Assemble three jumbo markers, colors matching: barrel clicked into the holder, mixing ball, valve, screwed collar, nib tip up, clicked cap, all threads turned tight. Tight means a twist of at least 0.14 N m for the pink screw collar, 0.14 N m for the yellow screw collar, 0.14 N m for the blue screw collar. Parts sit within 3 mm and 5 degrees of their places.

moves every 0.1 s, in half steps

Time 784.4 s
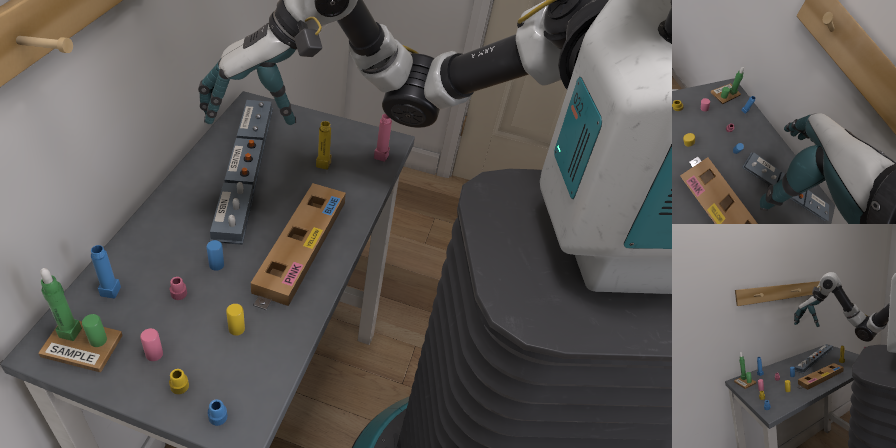C545 R478640436500600500400500500096t515488623i521606624m504606625r487607622l472604602e544649471

R502496498
B500500506
B498501521
B497501539
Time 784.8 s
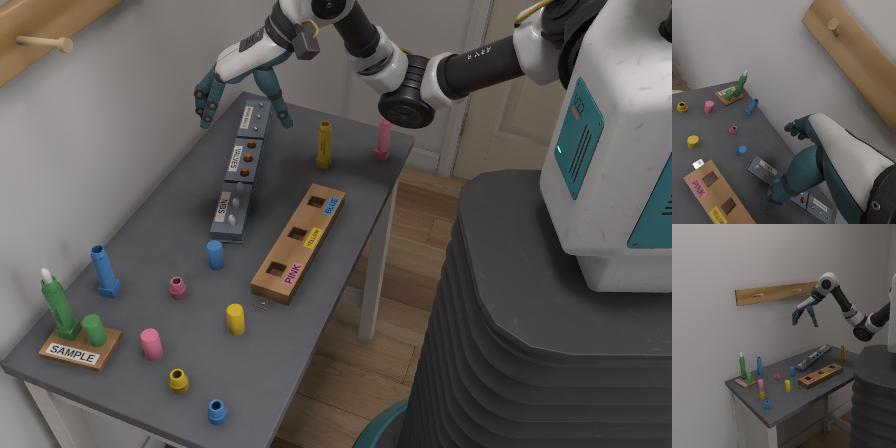C545 R476640432500600500400500496096t515488623i521606624m504606625r487607622l472604602e542648470

B496502549
B496502548
B497501536
B499500518
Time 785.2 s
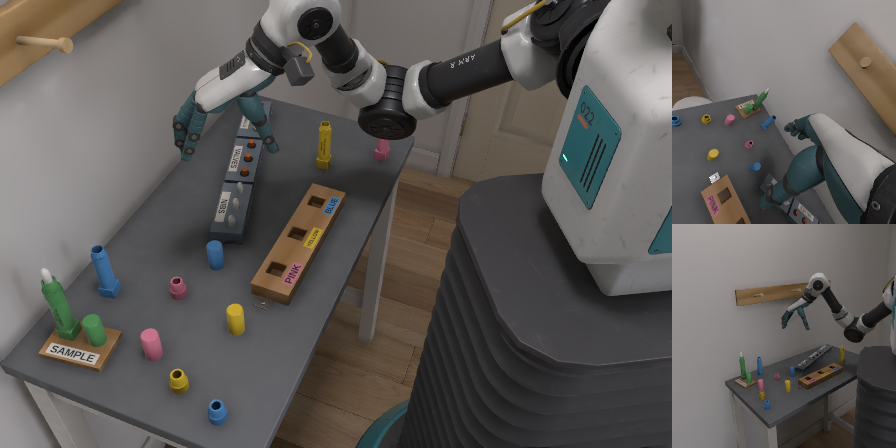C545 R473640416500600500401500483096t515488623i521606624m504606625r487607622l472604602e532649462

hold
hold
hold
hold
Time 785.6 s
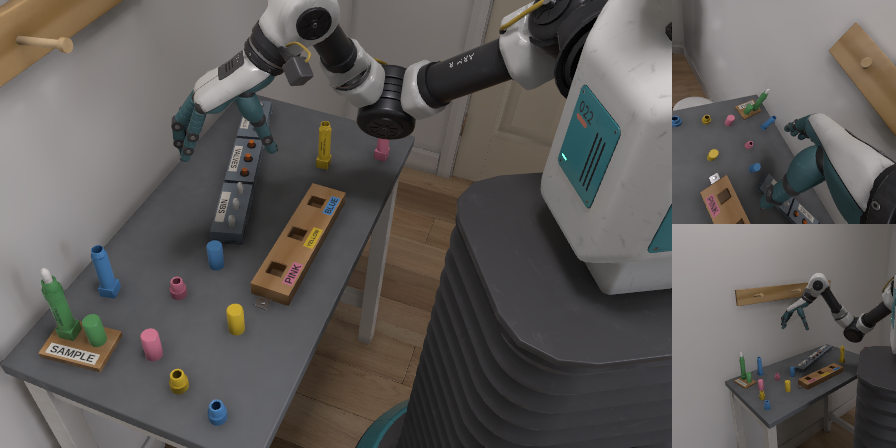C545 R473640417500600500401500484096t515488623i521606624m504606625r487607622l472604602e532648462

hold
hold
hold
R501498494496500498500
R503500490494498499500
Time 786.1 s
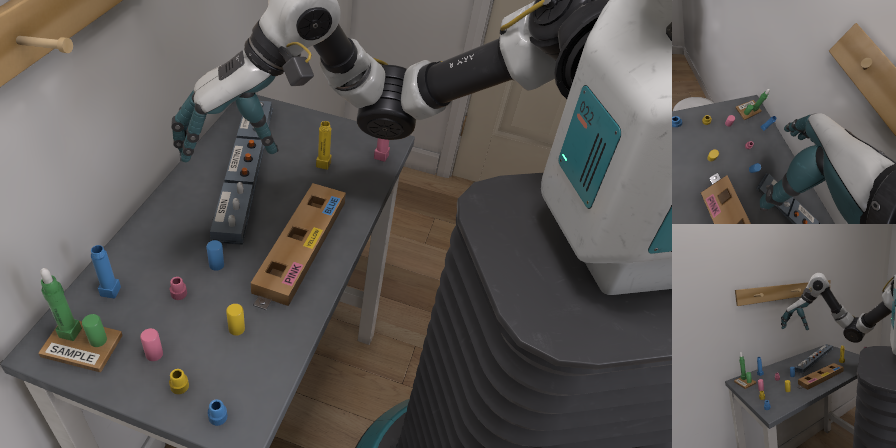C545 R473640416501600499401500483096t515488623i521606624m504606625r487607622l472604602e532649462

R503500486492498497500
R504500482490498497500
R504500478486496495500
R506500475484496495500
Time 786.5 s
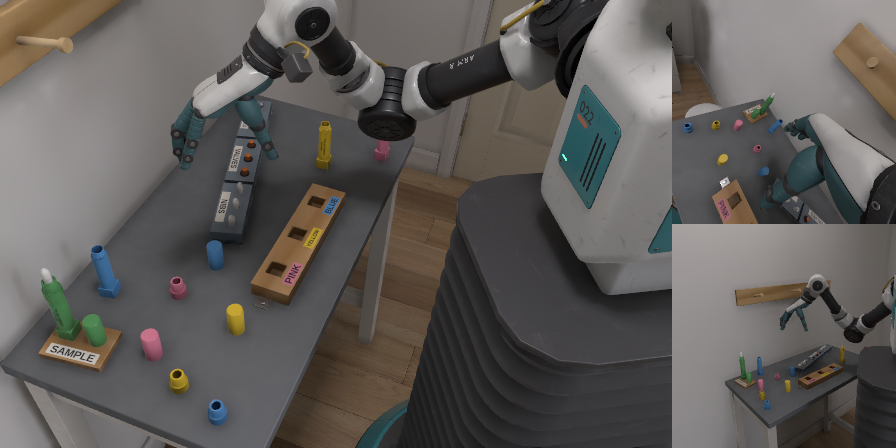C545 R473640413503600492402501481096t515488623i521606624m504606625r487607622l472604602e532649461

R505500471479496494500
R507498469477496492500
R507498465473496490500
R509494463471496489500
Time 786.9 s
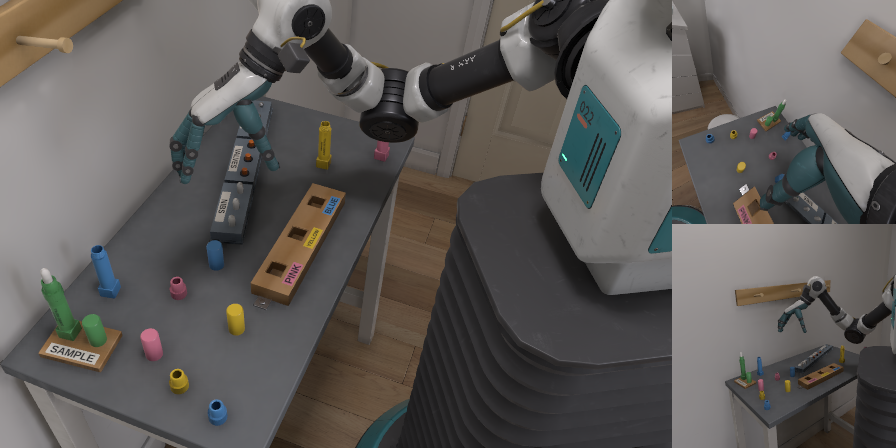C545 R474641407509597476402503478096t515488623i521606624m504606625r487607622l472604602e533650461

R509492461467496487500
R510488461465498487500
R510484459460498484500
R512480461458498482500
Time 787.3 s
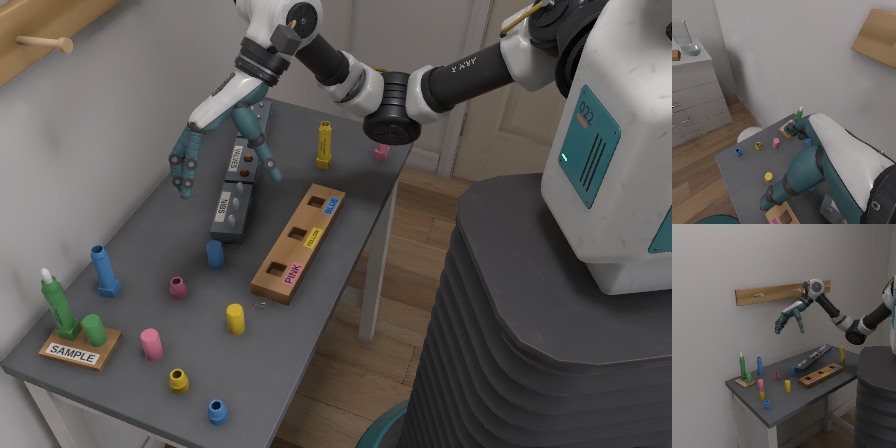C545 R476639398518587454403507475096t515488623i521606624m504606625r487607622l472604602e535651461

R510474461456500480500
R511468465452500480500
R509460469450500478500
R510454475448502477500
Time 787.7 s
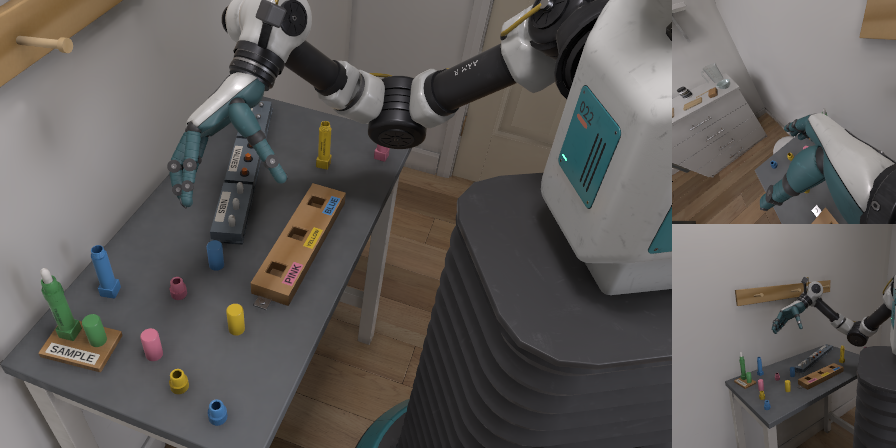C545 R478632390529564429405512471096t515488623i521606624m504606625r487607622l472604602e537653461

R506448479446502477500
R503442488444504479500
R500438496442504479500
R499432506438506482500
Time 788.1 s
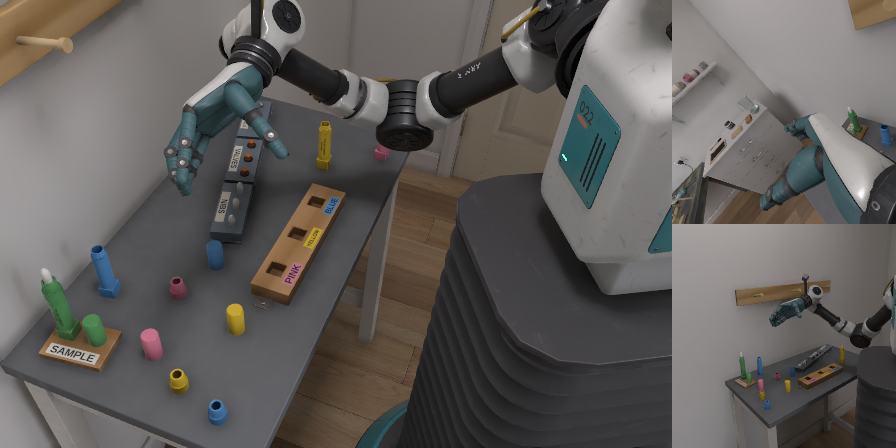C545 R479620387535528410406514468096t515488623i521606624m504606625r487607622l472604602e540655462

R496430518436508482500
R493428531438512486500
R488430543439516488500
R487438551443520489500
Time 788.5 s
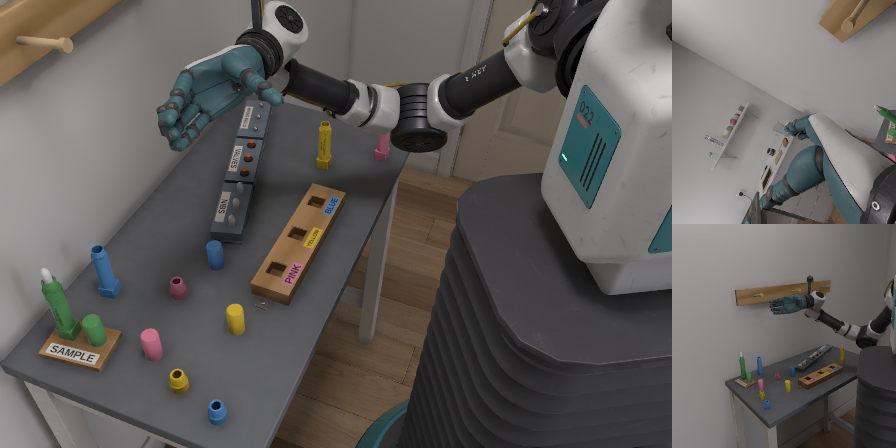C545 R476604393528484405405510470096t515488623i521606624m504606625r487607622l472604602e547658465

R483446560445522487500
R480454568449526487500
R477466574450528484500
R471482577454532480500
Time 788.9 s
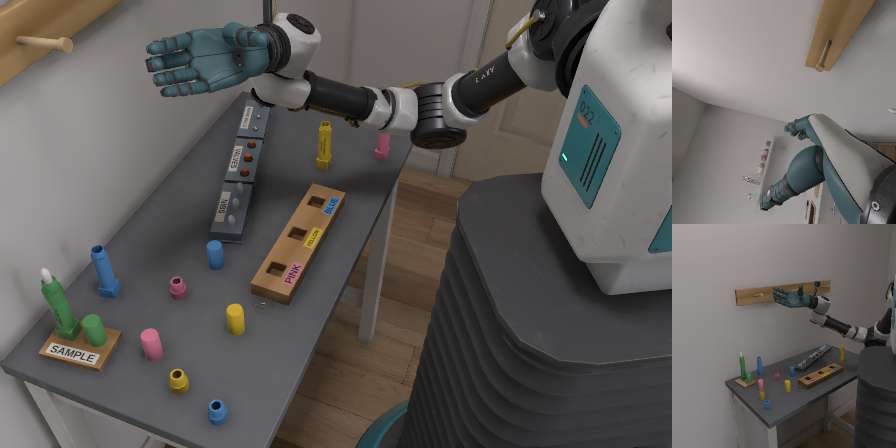C545 R471594408509449414402511483096t515488623i521606624m504606625r487607622l472604602e556659469

R467496579458534476500
R463512582461534469500
R461532584465534463500
R461550582468534457500
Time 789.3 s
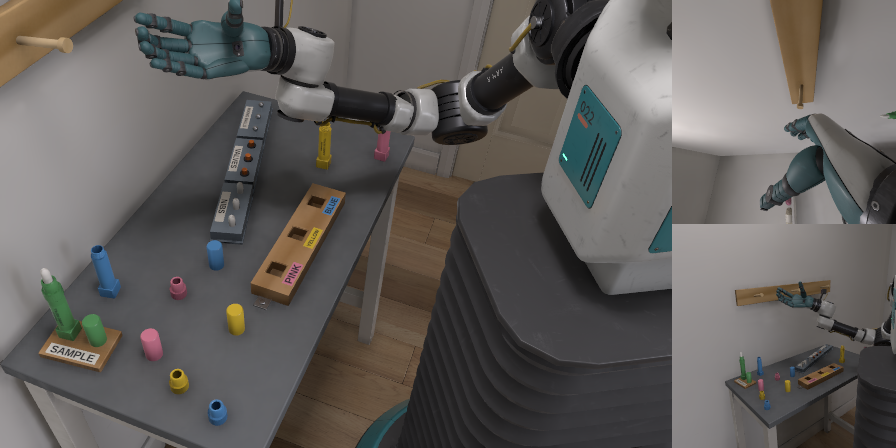C545 R462596426479429433404529500096t515488623i521606624m504606625r487607622l472604602e565659473

R463566578470532453500
R466576569469530447500
R471584561467526443500
R476588550463522441500
